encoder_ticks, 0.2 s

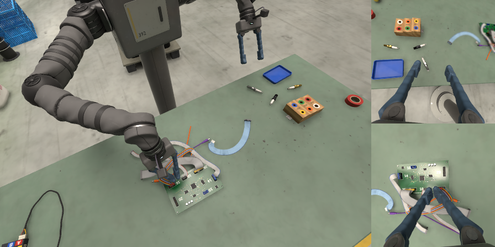R joints 86 40 -93 82 102 -79 -116, 686 -235 75, 31 9 -95, 5 -100 -8, 2. L joints 126 94 -125 144 -135 72 25, 436 328 169, 60 -17 -78, -22 -97 4, 70. Camera 898 -252 692, -51 22 -83, 51 85 -9
3031,2505,989,2977,3206,1145,731,2,3481,3115,621,3684,515,2865,2329,70

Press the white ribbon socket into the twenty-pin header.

3021,2562,995,3164,3048,1236,804,42,3481,3115,622,3685,515,2867,2328,70
